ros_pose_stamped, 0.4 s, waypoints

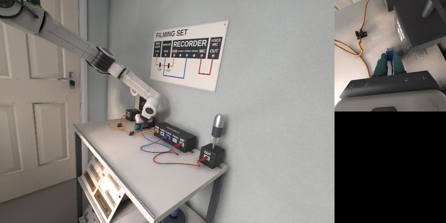R 896 57 20, 10 63 -77, 99 -17 -1, 20. Base. Camera 354 -712 383, 69 68 -25, 72 -69 12
pose: {position: {x: 0.8957, y: 0.0568, z: 0.0199}, orientation: {x: -0.720, y: -0.605, z: -0.258, w: 0.222}}
gripper: {position: 0.0198}
base: {forward: 0.0000, left: 0.0000, turn_left: 0.000}

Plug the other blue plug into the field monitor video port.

pose: {position: {x: 0.8780, y: 0.0608, z: 0.0590}, orientation: {x: -0.745, y: -0.573, z: -0.271, w: 0.208}}
gripper: {position: 0.0000}
base: {forward: 0.0001, left: 0.0000, turn_left: 0.000}
